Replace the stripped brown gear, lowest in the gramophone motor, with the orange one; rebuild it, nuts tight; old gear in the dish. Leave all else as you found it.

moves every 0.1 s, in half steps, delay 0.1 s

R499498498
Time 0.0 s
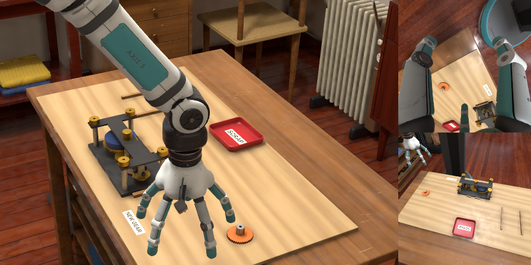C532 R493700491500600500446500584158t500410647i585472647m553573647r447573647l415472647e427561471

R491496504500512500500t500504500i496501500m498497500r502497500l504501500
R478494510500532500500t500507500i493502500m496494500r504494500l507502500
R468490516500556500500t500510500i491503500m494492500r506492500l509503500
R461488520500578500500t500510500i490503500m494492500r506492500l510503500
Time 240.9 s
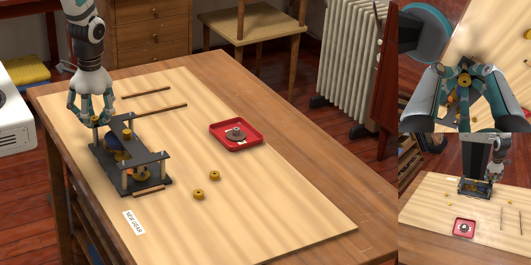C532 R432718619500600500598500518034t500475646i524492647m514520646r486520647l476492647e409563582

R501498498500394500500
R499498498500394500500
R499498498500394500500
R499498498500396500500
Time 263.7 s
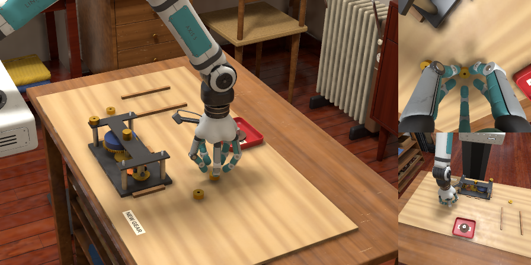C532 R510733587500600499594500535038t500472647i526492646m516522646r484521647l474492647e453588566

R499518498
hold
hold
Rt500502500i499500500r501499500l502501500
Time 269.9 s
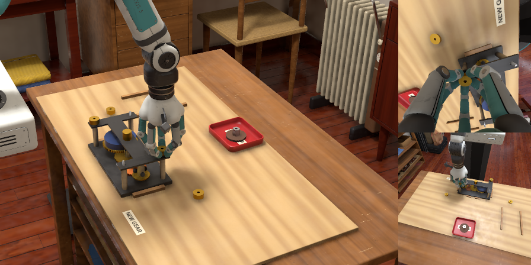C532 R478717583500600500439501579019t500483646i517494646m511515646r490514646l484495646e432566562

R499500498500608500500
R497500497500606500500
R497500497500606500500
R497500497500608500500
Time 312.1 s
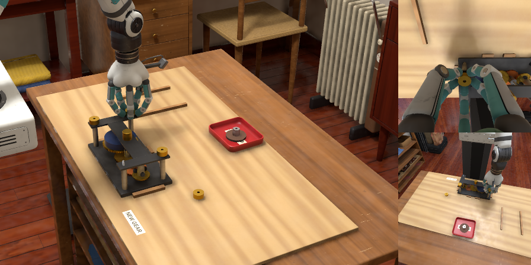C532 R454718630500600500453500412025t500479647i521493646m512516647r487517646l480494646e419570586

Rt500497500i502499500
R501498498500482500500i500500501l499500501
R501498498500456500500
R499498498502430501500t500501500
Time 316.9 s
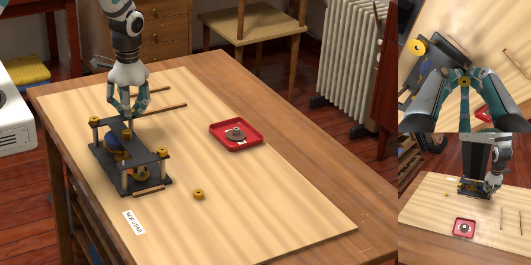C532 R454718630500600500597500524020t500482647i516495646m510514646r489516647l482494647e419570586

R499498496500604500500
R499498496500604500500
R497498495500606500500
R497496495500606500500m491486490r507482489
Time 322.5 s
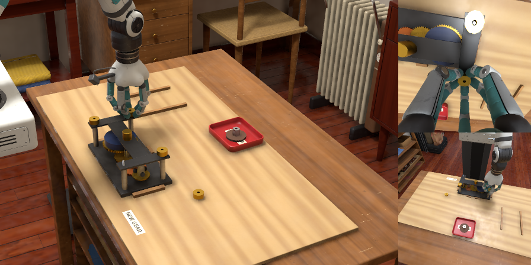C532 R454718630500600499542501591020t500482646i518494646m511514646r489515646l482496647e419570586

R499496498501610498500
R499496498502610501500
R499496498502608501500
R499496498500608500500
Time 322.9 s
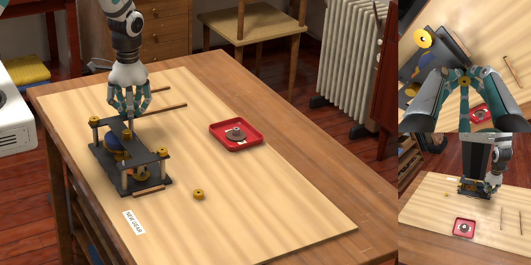C532 R454718630500600500595500532020t500482646i518494646m510514647r489515646l483495647e419570586

R499496498500610500500
R499496498500608500500
R499496498500606500500
R499496498501606498500
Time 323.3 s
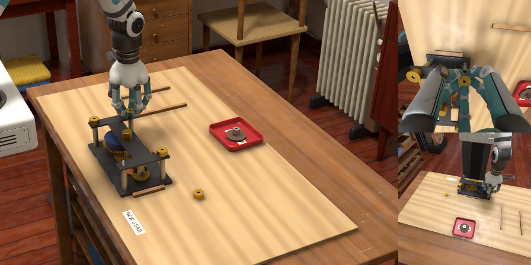C532 R454718630499600500589500454020t500482646i518494646m510514647r489515646l483495647e419570586

R499496498501604498500
R499496498500604500500
R499496498500604500500
R498496499500604500500
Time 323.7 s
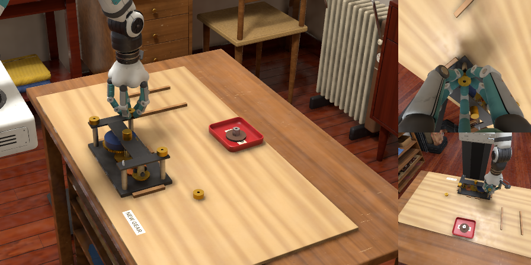C532 R454718630500600500531500405020t500482646i518494646m511514647r489515646l483495647e419570586

R498496499501594498500t500512494i485507491m486486489r509485490l520501489
R499496498501580498500
R499496498500554500500
R499496498500524500500
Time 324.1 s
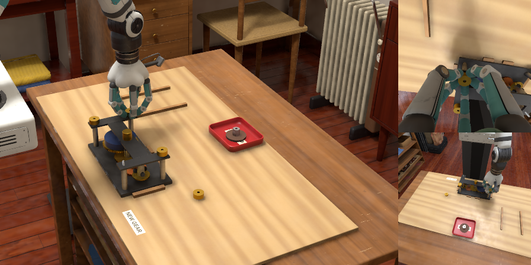C532 R454718630500600500469500405020t500482646i518494646m511514647r490515646l483496646e419570586

Ri484509490m484487489r507485491l520499489
hold
Ri485508491m485487490r506486492l519500490
R501496498502498501500t500506497i493504496m492494496r503493496l510499496
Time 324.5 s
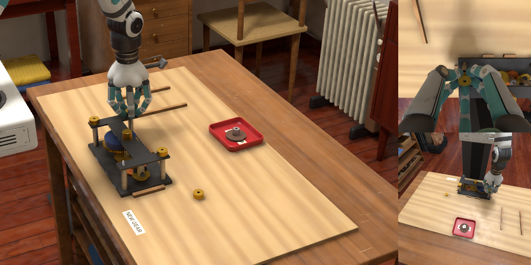C532 R454718630500600500454500411020t500482646i518493646m512513647r491515646l483496646e419570586

R501496498502492501500t500499500i500500501m501500500r501500500l501500500
R501496498500492500500i501500500r500501500l499500500
Rt500499500m500501500
Ri501500499m500500499r500500499l500499499
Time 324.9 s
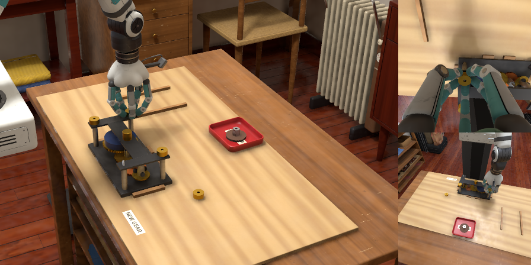C532 R454718630500600500458500409024t500480647i520492647m514514647r490517646l481496647e419570586

Rt500499499m500501499r499501499l499499499
Rt500495500i505498500m503505499r497504499l495497499
Rt500494500i506498500m504508499r495506500l492496499
Ri505499500m503506500r495505501l494496500
Rt500497500m501504500r497502501
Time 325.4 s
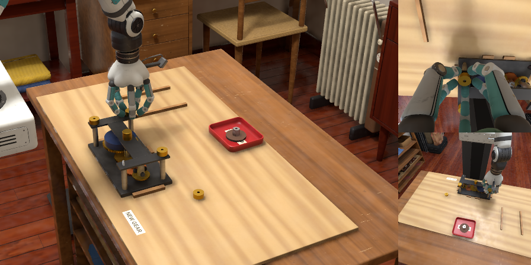C532 R454718630500600500458500409034t500475647i524491646m516519646r486521646l476493646e419570586

R499490498500494500500l499499501
R499476498500484500500
R499460498500468500500
R500450494500452500500l501500500
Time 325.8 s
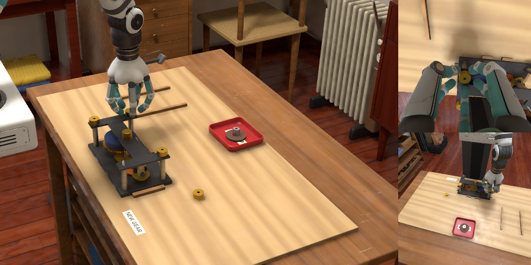C532 R454715630500600500466500406038t500473646i526491646m516522646r484522646l474492647e418569585

R511448482500442500500
R525454463500440500500
R539464443500438500500
R550474427500438500500
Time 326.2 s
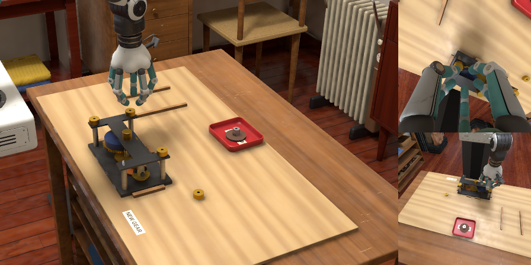C532 R458705625500600500508500400038t500473646i526491646m516522646r484522646l474492647e415563578

R557484418500438500500
R557494417499438502500
R559500417500438500500
R559508417500438500500
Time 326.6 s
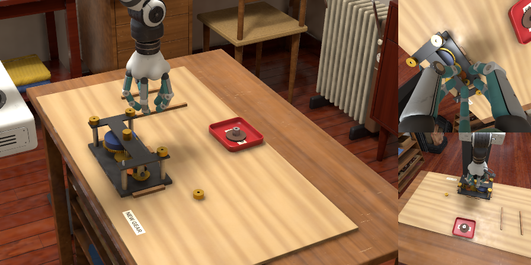C532 R470702608499600501551501414038t500473646i526491646m516522646r484522646l474492647e418561569

R558514415498438499500
R557518417498436499500
R557524418501436498500
R556530420501438498500
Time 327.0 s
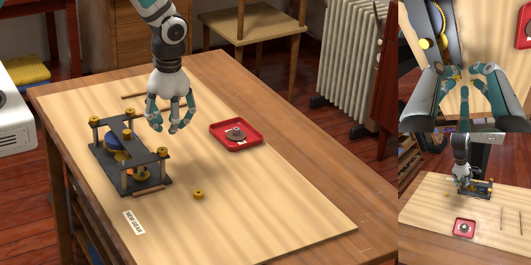C532 R483706590499600500585501447038t500473646i526491646m516522646r484522646l474492647e426562563

R556536422499438498500
R553544426498438499500
R546554434500438500500
R537564444500440500500
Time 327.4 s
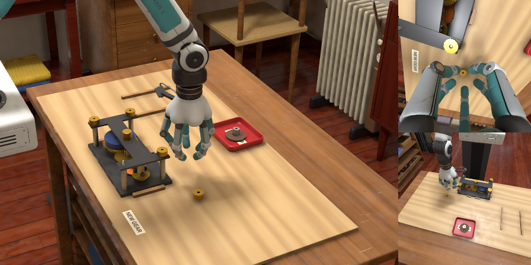C532 R495715574499600500599501490038t500473646i526491646m516522646r484522646l474492647e436568557

R524560461499450498500
R512548481499466498500
R504528493501482498500
R499512498
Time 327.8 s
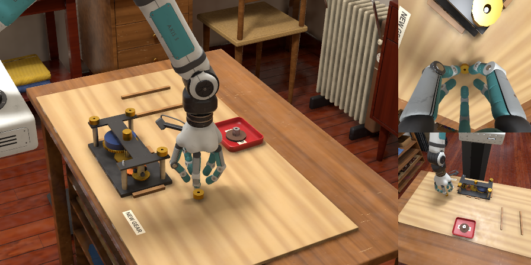C532 R500727567500600500598500522038t500473646i526491646m516522646r484522646l474492647e447577555

R498500499
hold
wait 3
R498500499
hold
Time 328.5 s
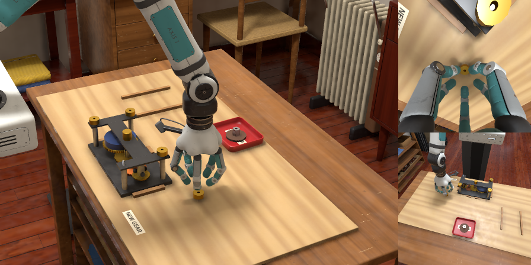C532 R500727567500600500597500523038t500473646i526491646m516522646r484522646l474492647e448578555

hold
R498498499
hold
R498500499
R499512498
R499526498
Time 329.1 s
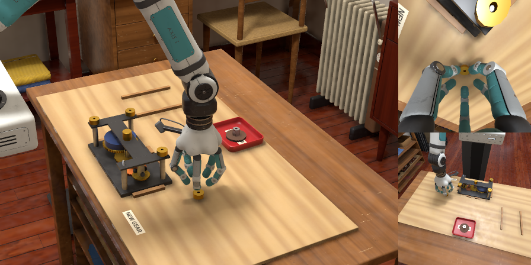C532 R500728568500600500597500523038t500473646i526491646m516522646r484522646l474492647e448578555

R501538498
R501540498
R501532498
R498518499
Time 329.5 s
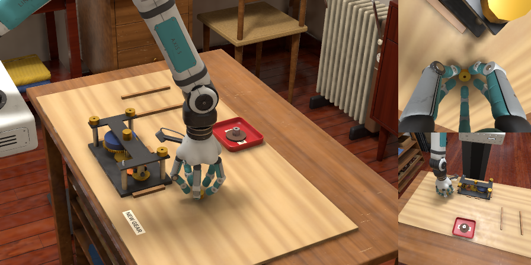C532 R500735567500600500597500523038t500473646i526491646m516522646r484522646l474492647e452583556

R498506499
hold
hold
Rt500503500i498501500m498498500r502498500l503501500
R498500499t500505500i497502500m497497500r503496500l505502500
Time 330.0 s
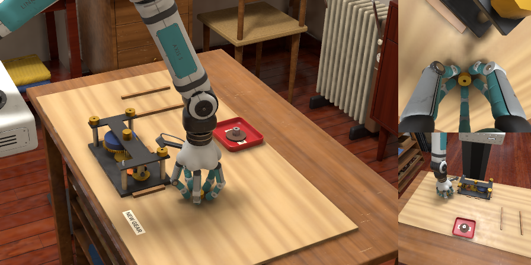C532 R500738567500600500597500523038t500473646i526491646m516522646r484522646l474492647e453585557

hold
Rt500505500i496501500m497496500r503496500l505502500
Rt500505500i496501500r503496500l505501500
Rt500505500m497496500r503496500l505501500
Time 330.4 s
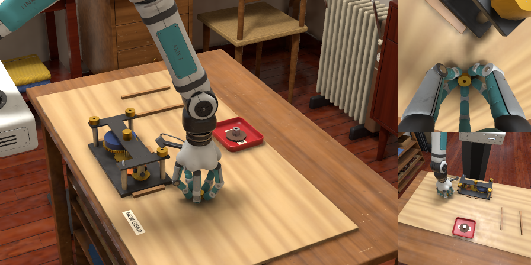C532 R500738567500600500597500523028t500479647i522493646m513518646r487518647l480494647e453585557

Rt500505500i496501501m497496500r503496500l506502500
Rt500499500i496501501m499498500r500499500l501500500
Rt500502499i499500500r501498499l503501499
Rt500510494i488504492m492489492r508488492l514504491
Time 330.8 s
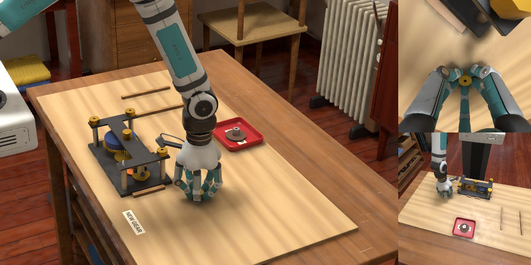C532 R500738567500600500597500523024t500481647i519493648m512517647r488516647l482494648e453585557

Rt500519489i478508484m485480484r516479484l526508483
Rt500524485i471510478m481474477r520473477l532510476
Ri472510480m482475479r519475478
hold
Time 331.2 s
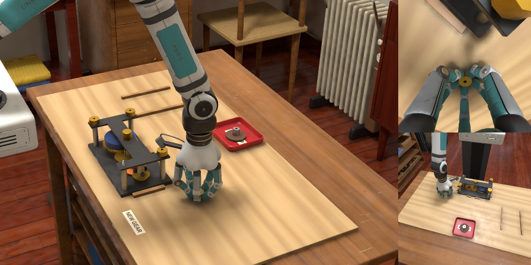C532 R500738567500600500597500523019t500484646i517494645m511515646r489514646l484495646e453585557

Rt500521487
Ri474510481r520475478l530508478
hold
R499492498
R499480498
R496464499500490500500
R492446500500470500500
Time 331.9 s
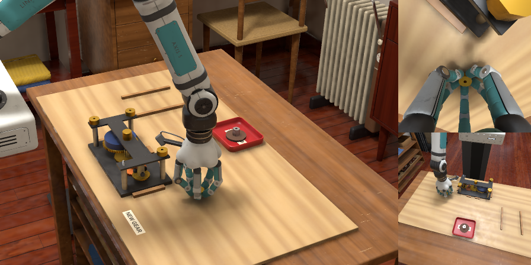C532 R500735567500600500597500523019t500484646i517494645m511515646r489514646l484496646e452584556

R485436500500444500500
R477436502500416500500
R466440503499398502500
R457446504499392502500i474511481m481475478l531507477
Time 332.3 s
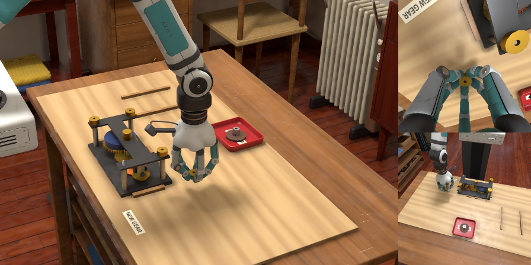C532 R497724568500600500581500559019t500484646i517494645m511515646r489514646l484496646e444575555

R451452505500390500500
R445458503500390500500
R443462504500390500500
R440468506500390500500
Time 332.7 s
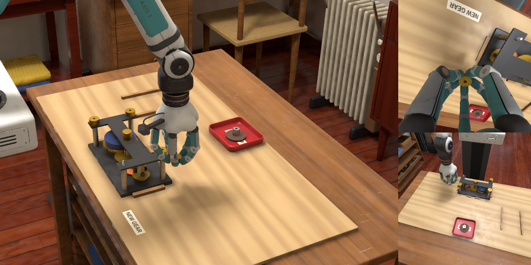C532 R485713569500600500503500600019t500484646i517494645m510515646r489514646l484495646e433565554

R438472505499390502500
R436476505499392502500r521476477
R434482504500392500500
R432488505502390501500
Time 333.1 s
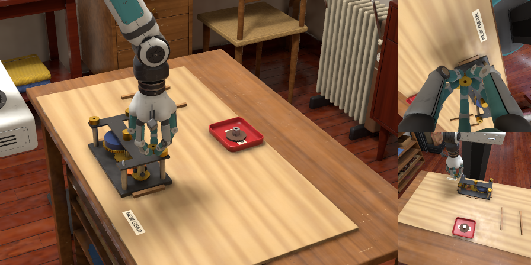C532 R472707570500600500429501571019t500484646i517494645m510515646r489514646l484495646e422558553

R434498506499392502500
R436508505500394500500
R451518503502410501500
R471526500502438501500
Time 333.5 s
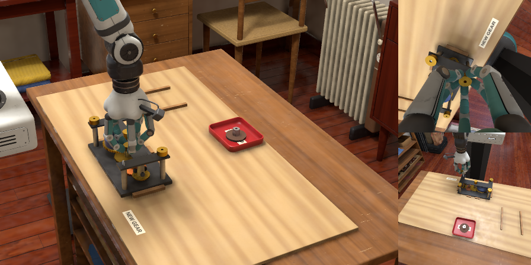C532 R458708572501600500400501500019t500484646i517494645m511515646r489514646l484495646e415555554

R488522499499466502500
R494510498499486502500
hold
hold
